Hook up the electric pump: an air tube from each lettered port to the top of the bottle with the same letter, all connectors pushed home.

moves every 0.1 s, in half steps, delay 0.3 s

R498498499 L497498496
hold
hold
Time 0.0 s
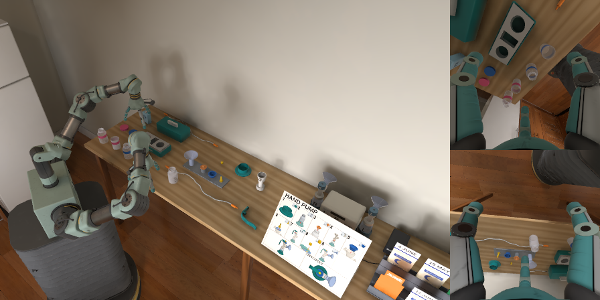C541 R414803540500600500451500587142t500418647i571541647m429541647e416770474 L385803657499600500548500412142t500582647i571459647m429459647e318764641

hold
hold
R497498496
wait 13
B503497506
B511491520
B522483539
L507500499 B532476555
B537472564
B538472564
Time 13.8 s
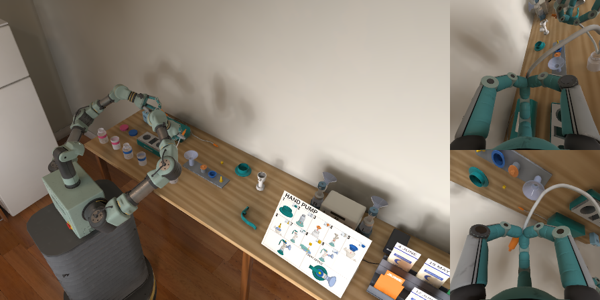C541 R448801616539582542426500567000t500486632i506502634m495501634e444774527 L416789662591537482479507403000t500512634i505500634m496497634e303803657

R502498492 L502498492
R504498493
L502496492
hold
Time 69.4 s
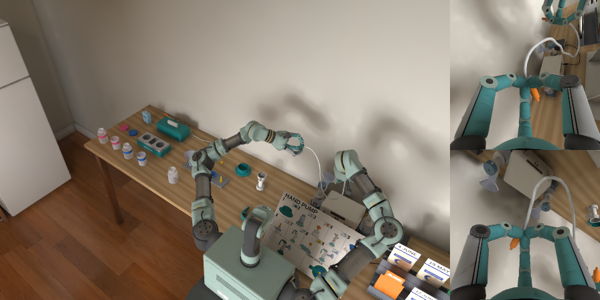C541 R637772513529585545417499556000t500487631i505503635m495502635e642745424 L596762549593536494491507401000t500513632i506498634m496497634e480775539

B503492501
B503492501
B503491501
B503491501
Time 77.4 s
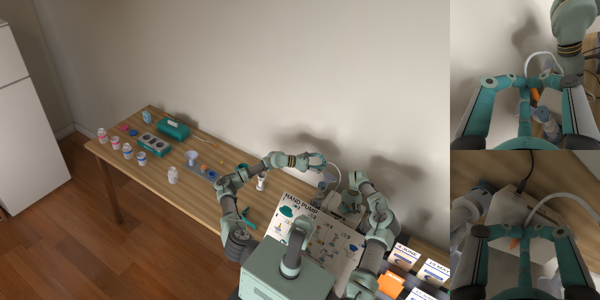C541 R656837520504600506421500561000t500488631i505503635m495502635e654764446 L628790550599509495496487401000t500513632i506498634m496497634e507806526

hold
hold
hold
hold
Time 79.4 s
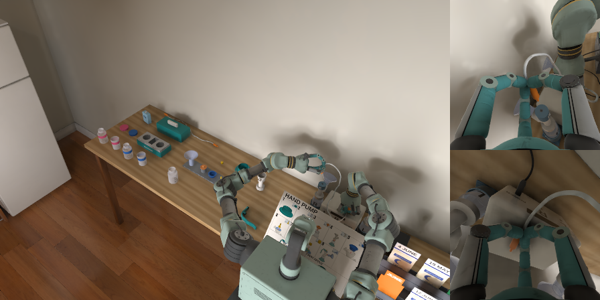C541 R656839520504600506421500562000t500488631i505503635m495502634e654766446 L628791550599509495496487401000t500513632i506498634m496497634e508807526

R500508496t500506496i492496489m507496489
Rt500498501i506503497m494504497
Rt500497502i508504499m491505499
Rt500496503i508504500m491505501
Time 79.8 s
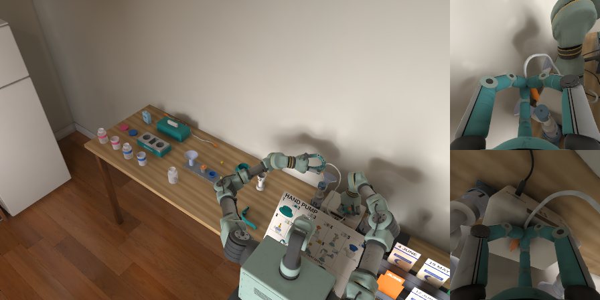C541 R656839520504600506421500562000t500488631i505503634m496502634e654766446 L628791550599509495496487401000t500513632i506498634m496497634e508807526

Rt500496504i506503502m492503502
Ri505503502m496502501
Rm500500501
Ri504502502m502499500
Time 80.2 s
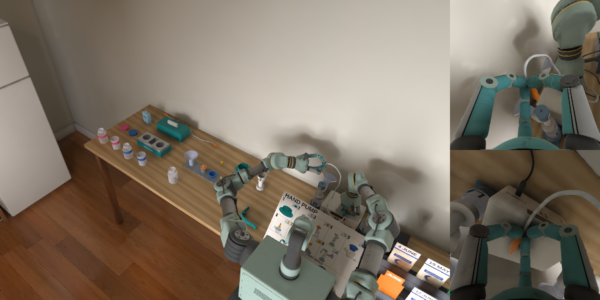C541 R656840520504600506421500562011t500486631i511507631m488508632e654767446 L628791550599509495496487401000t500513632i506498634m496497634e508807526

Rt500501500i499500500m503498498
R502504496500492500500t500509494i488493492m512493490
R504504495500480500500t500518487i478487481m522488480
R504502495500478500500t500522481i474485471m525485472
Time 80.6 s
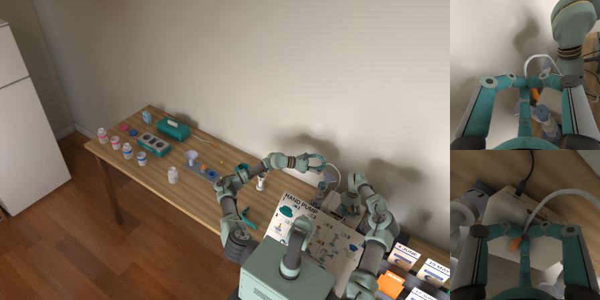C541 R656840520504600506421500562014t500486632i513508631m486508633e654767446 L628791550599509495496487401000t500513632i506498634m496497634e508807526

R504500495t500520485i475486475m521487479
Rt500520483i474486473m523486476
Rt500520483i474485473
Rt500521482i473485471m524485475
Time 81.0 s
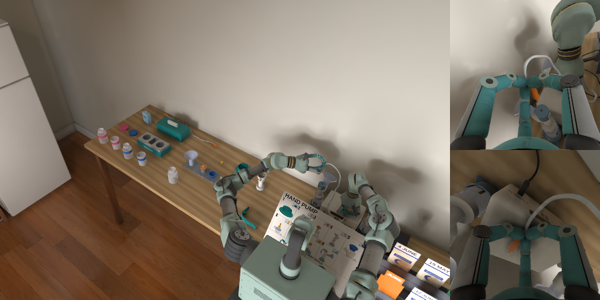C541 R656840520504600506416500554003t500491629i509505629m493505627e655767446 L628791550599509495496487401000t500513632i506498634m496497634e508807526

hold
Rm524485474
Rt500522481i473484470
R500496496m525485473 L501502498
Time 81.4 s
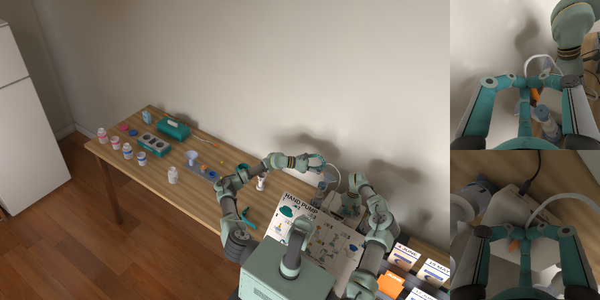C541 R657840520504600506415500553002t500491630i509505630m493505628e655767446 L628791550599509495496487401000t500513632i506498634m496497634e508807526

R496490494 L503506499
R488480483t500522480i472484469m525484472 L504516500
R479472470t500521482i474484472m524485475 L507522499502500501500
R465472449t500518485i477486477m521487480 L509528500
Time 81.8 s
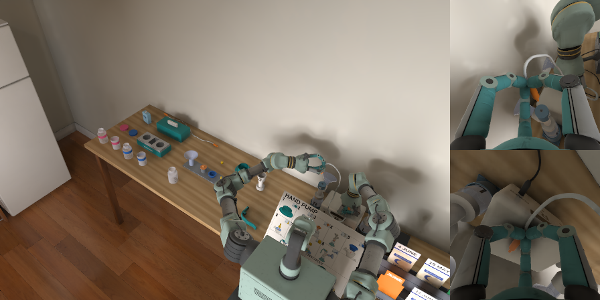C541 R657840520504600506415500553002t500492631i509505631m493505629e655767446 L628791550599509495496487401000t500513632i506498634m496497634e508807526

R454478435t500516488i480488482m517489485e524450465 L510530498
R439492424t500513491i484490487m513491489 L511534501
R430504419501500503500t500512491i484491487m513491489 L513536502
R425538435504500506500t500513490i483490486m514491488 L512536503
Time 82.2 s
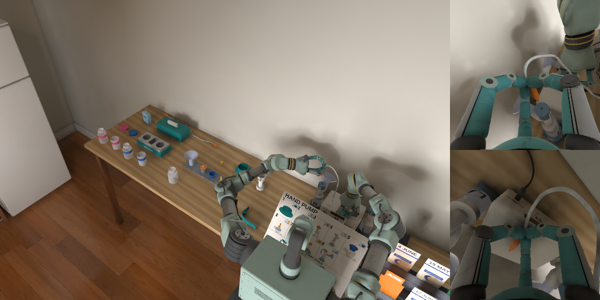C541 R653836515504600506415500553002t500491632i509505632m493505630e657762443 L629795551599509495496487401000t500513632i506498634m496497634e508809525

R427572462506500510500 L512534503
R445596489506500510500t500515488i482489483m516489485 L510530503
R465598508t500513490i484491486m513491488 L510526503
R486582511502500505500 L506520501
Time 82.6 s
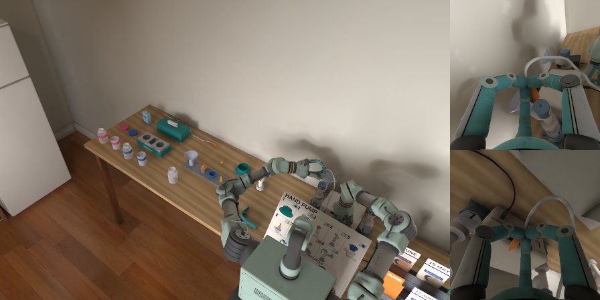C541 R641839503503600508415498553002t500491633i508505632m494505631e662755436 L631802551599509495496487401000t500513632i506498634m496497634e510813524

R496562509 L505514498
R499538502
L503502495
hold
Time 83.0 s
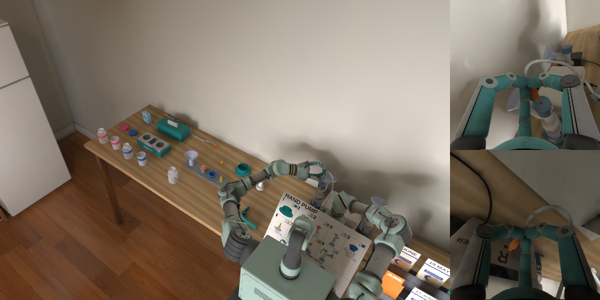C541 R635855505498600510416494553001t500491633i508505632m494505631e662765440 L632807553599509495496487401000t500513632i506498634m496497634e512817524

hold
hold
hold
hold
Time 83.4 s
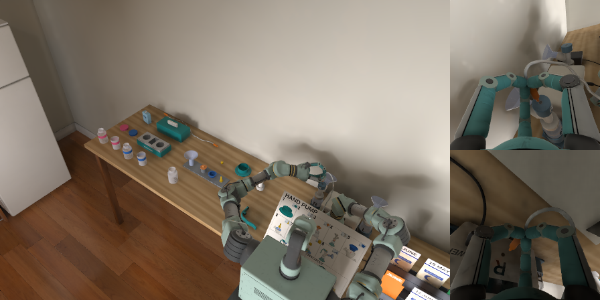C541 R635859505498599510416493553001t500491633i508505632m494505631e663769441 L632808552599509495496487401000t500513632i506498634m496497634e513817523

R501498498m513491489
hold
hold
Ri484490486
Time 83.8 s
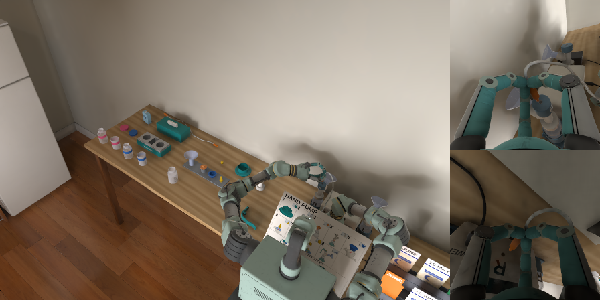C541 R635859505498600510416493553001t500492633i508505632m494506631e663769441 L632808553599509495496487401000t500513632i506498634m496497634e513817523

hold
hold
L504502493
L504508491498500499500
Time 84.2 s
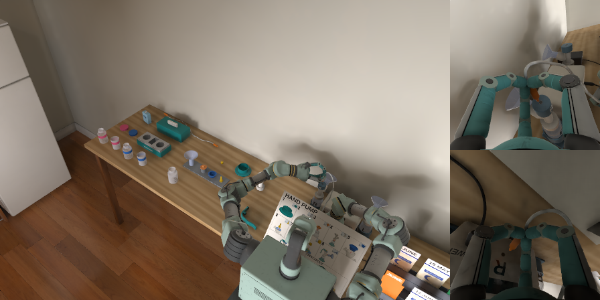C541 R635859505498600510416493553001t500491633i508505632m494505631e663769441 L632808553599509495496487401000t500513632i506498634m496497634e513817523

L504512491
L504512493
L502508496
L502510496
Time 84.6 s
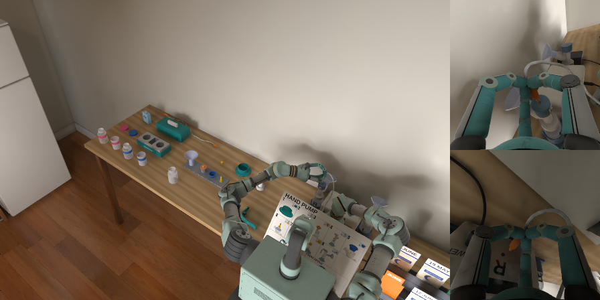C541 R635859505498600510416493553001t500491633i508505632m494505631e663769441 L633809552599509495496487401000t500513632i506498634m496497634e513818523

L499508497
L500510496
hold
hold
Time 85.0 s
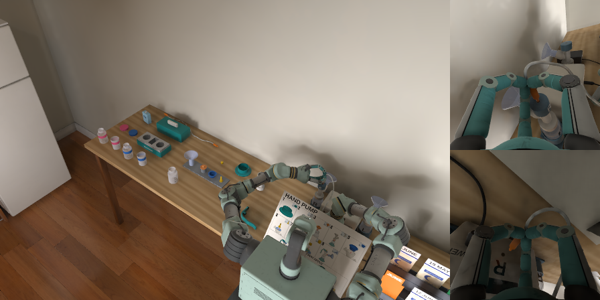C541 R635859505498600510416493553001t500491633i508505632m494505631e662769441 L633811552599509495496486401000t500513632i506498634m496497634e513820523

Lt500486490i477511478m521512478
Lt500484488i475513474m524514473
Lt500482486i473514470m526515469
Lt500480483i471515465m528516464
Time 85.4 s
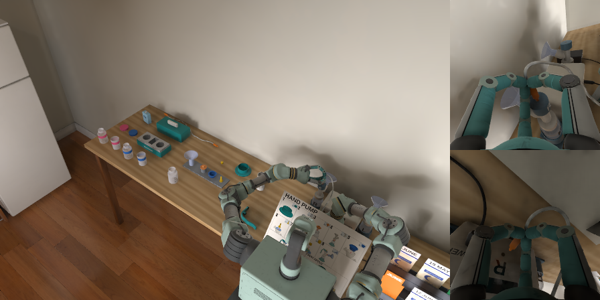C541 R635859505498599510416493553001t500491633i508505632m494505631e662769441 L633812552599509495496486401000t500513632i506498634m496497634e513820522

L500502496t500477480i468517458m530518458
L495508496
L493516496t500477480
L491522496m531518457
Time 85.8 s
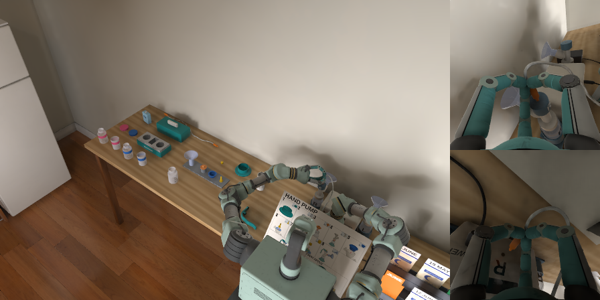C541 R635859505498600510416493553001t500491633i508505632m494505631e662769441 L633812552599509495496486401000t500512631i506498634m496497634e513820522

L493528496
R501498498 L495530496t500477480
L499534497
hold
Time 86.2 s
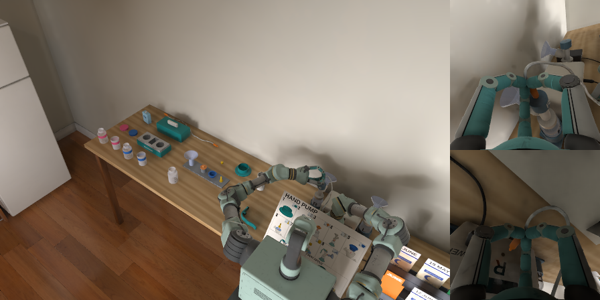C541 R635859505498599510416493553001t500491633i508505632m494505631e662769441 L632813552600508495496487401000t500512631i506498634m496497634e513821522

hold
hold
hold
hold
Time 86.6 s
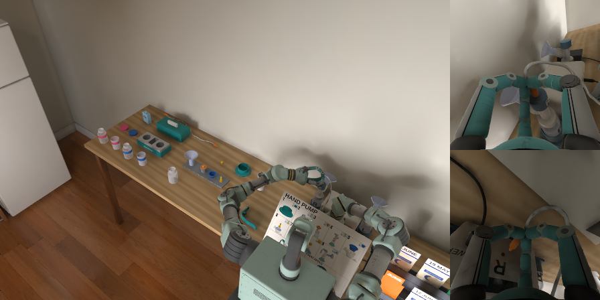C541 R635858505498599510416493553001t500491633i508505632m494505631e662769441 L631813552600507495496487401000t500512631i506498634m496497634e512823521

hold
L500510496501500503500i468517458m530518458
R502498496 L500498496500500500500t500485491i477512476m522513476
L500494496t500508506i503497501m495498501
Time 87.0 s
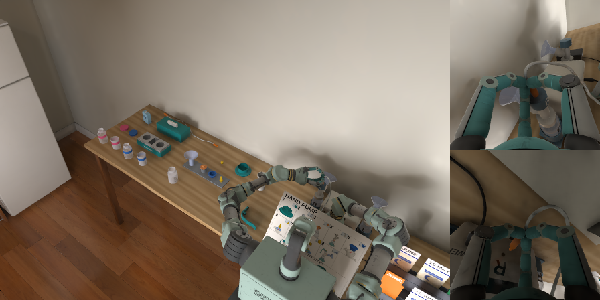C541 R635859505498599510416493553001t500491633i508505632m494505631e662769441 L632814552600507495496487401000t500512631i506498634m496497634e513823521

R502496496501500498500 L499492497t500527512i527483509m471484509
R500496496 L494492495t500530511i532479509m466481509
L485490495i526484507
L470486494t500507501i511493502m487493502
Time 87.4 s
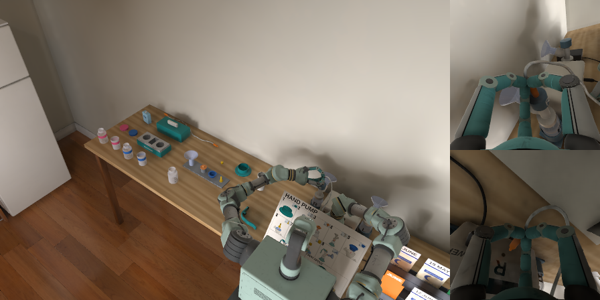C541 R635859505498600510416493553001t500491633i508505632m494505631e663769441 L632814552600507495496486401003t500515635i507498635m494497635e512823521

L457480497501500503500m496498500
L457460497503500508500m500500499
L467438495507500517500
L500420491515500529500m501500500
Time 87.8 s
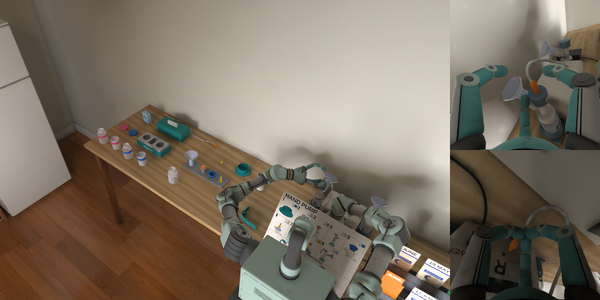C541 R635859505499599510415493553001t500491633i508505632m494505631e662768441 L629813552600507495496487401067t500541644i536479644m463479644e510822521

L531412486520500541500
L559422484523500549500
L573440482525500554500
L579464483526502557500
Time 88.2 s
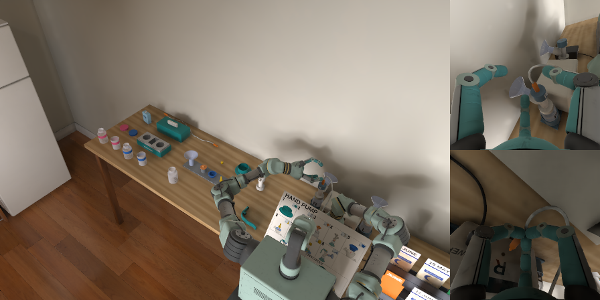C541 R635859505499599510416494553001t500491633i508505632m494505631e662769441 L624804552598518496497491400066t500541643i536479644m464479643e504813524

L580484481527504560500
L576506477526506561500
L572522475524508561500
L564540473524510561500
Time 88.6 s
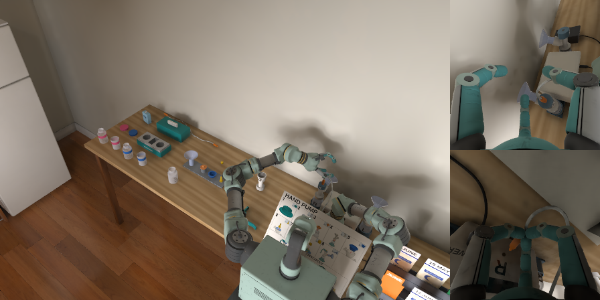C541 R635859505499599510416493553001t500491633i508505632m494505631e663769441 L636796550588547499497505400066t500541643i536479644m464479644e517791528

L559550475522512560500
L550564475520512559500
L544570474518514558500
L535580473515514556500
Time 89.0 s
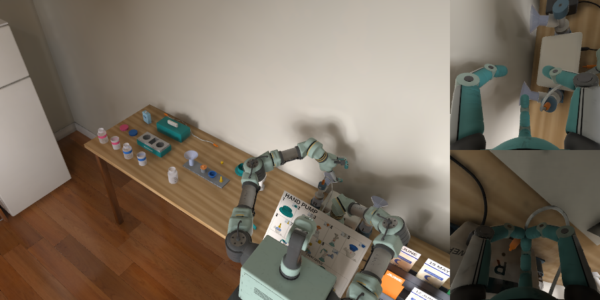C541 R635859505499599510416493553001t500491633i508505632m494505631e662768441 L647801547566575504488516402066t500541643i536479644m464479644e539774525

L528584474514514554500
L520582477509512545500
L513576482508510535500
L504560487505506522500
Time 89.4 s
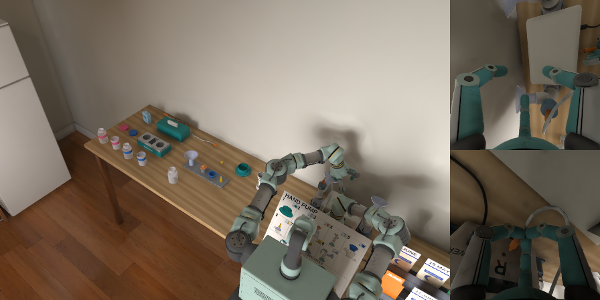C541 R635859505499599510416493553001t500491633i508505632m494505631e662768441 L654814543539592509474520406066t500541643i536479644m464479644e562768516

L500550491503504512500
L496542494
L495538496501500503500
L495536496
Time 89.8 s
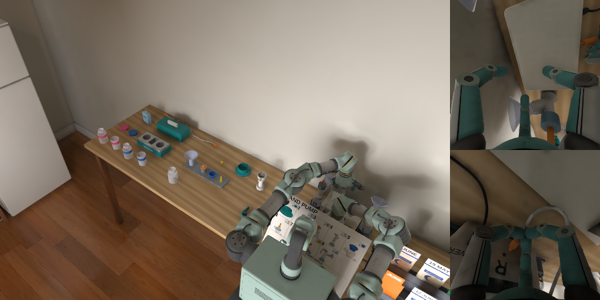C541 R636859505498599510416493553001t500491633i508505632m494505631e662768441 L657827541520597511465518408066t500541643i536479644m464479644e579772505

R501498498 L495532496
R506498501503500499500 L495528496
R512496503506500496500 L493522496
R512496503 L495520497
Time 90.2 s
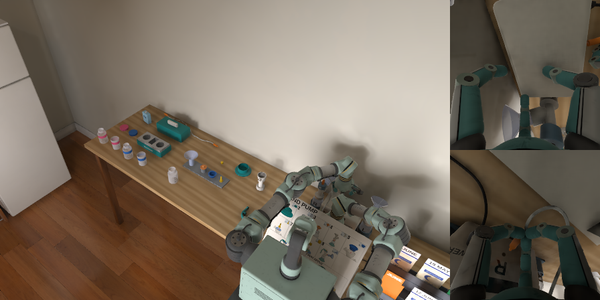C541 R635859505498599510416493553001t500491633i508505632m494505631e662768441 L656834541518598511464517408066t500541643i536479644m464479644e581776504

Lt500503502
hold
Lt500506503
hold
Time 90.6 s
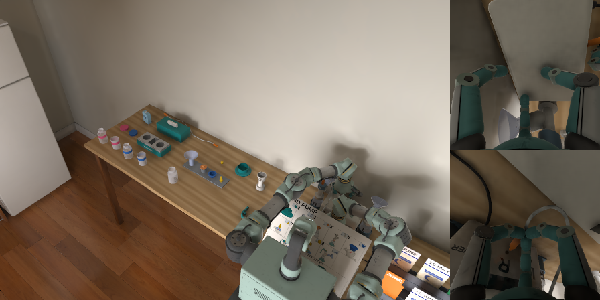C541 R637858505500599513415493553001t500491633i508505632m494505631e663768440 L656835540519598511464517408064t500538642i536479644m464479644e580777505

Lt500507503
Lt500508503
R497500501
R496500503 Lt500509503
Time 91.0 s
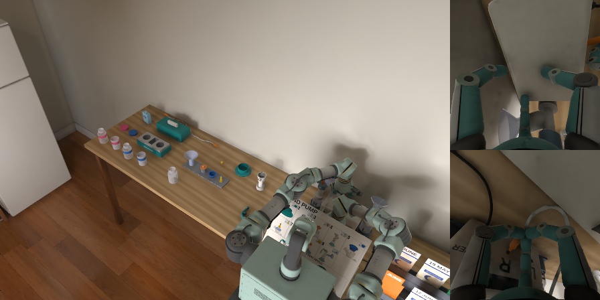C541 R638858506500599513415493553001t500491633i508505632m494505631e663768440 L656835540518598510464516408064t500538642i536479644m464479644e581777504

hold
Lt500510503
hold
Lt500511503
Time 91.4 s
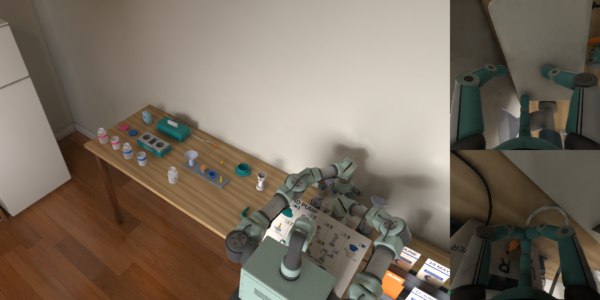C541 R637859506500599513415493553001t500491633i508505632m494505631e663769441 L656835540518598510464516408065t500538643i536479644m464479644e581777504

Lt500512503
R502498501 L496520500
R504496506497500501500 L496522500t500512503
R506496510496500503500 L496524500t500513503
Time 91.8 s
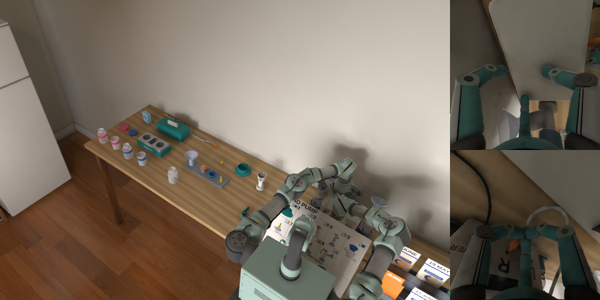C541 R637859506500599513415493553001t500491633i508505632m494505631e663769441 L656835540518598510464516408065t500539643i536479644m464479644e581777504

R508496511
R506498510
R506498510 Lt500514503
R505498509
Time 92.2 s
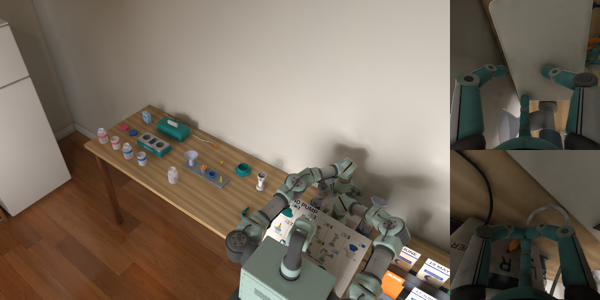C541 R638858507499599512416493553001t500491633i508505632m494505631e662769441 L656835540519598510464516408065t500539643i536479644m464479644e581777504

R505498509
R504498506
R504498506t500514489i482489484m514490487 Lt500515503
Rt500517486i480488480m517488483
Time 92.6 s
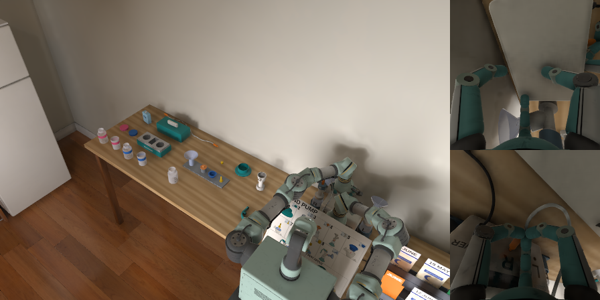C541 R639858508499599511415493553001t500491633i508505632m494505631e662770442 L656835540519598510464516408065t500539643i536479644m464479644e581777504

Rt500519484i477486476m519487479
Rt500521481i475485472m522485475
Rt500523479i473484468m524484471 Lt500516503
R503498504502494496500t500525476i471483464m526483467
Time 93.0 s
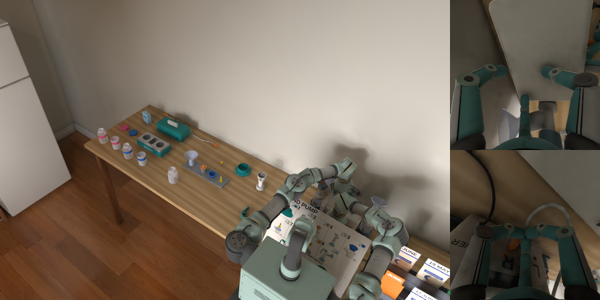C541 R639858509499599511415493553001t500492633i508505632m495505631e662771442 L656835540519598510465516408065t500539643i536479644m464479644e581778504

R503498504504482491500 L497526501
R502496505509468486500
R502496505511462483500i471482464 Lt500516503
R504494506511464483500
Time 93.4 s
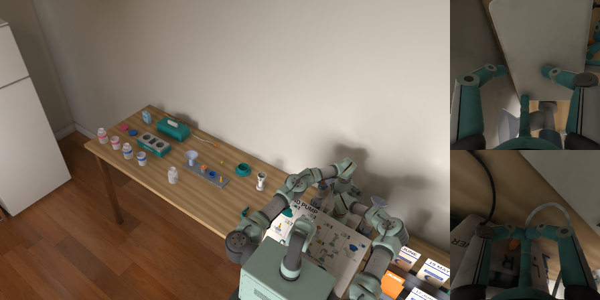C541 R639858509499599512415493552001t500492633i508505632m495506631e662770442 L656835540519598510465516408065t500539643i536479644m464479644e581778504

R506496510510470485500 Lt500516503
R507496512507478490500
R510496516
R515496520
